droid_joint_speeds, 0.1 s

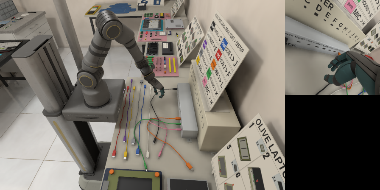R joints 5 24 41 136 96 -50 -35, 385 108 91, 4 4 -100, 76 -65 0, 19, tips 13 24 104, 20 55 106, 6 55 105. Torso joints 585. Base. Camera 394 -649 776, -10 73 -67, 99 9 -5

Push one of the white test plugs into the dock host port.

[-0.33, 0.09, 0.19, -0.02, -0.11, -0.07, -0.07, 0.76, 0.000, 0.000, 0.000, 0.000, 0.000, 0.000, 0.000, 0.000, 0.000, 0.000, 0.000, 0.000, 0.00]
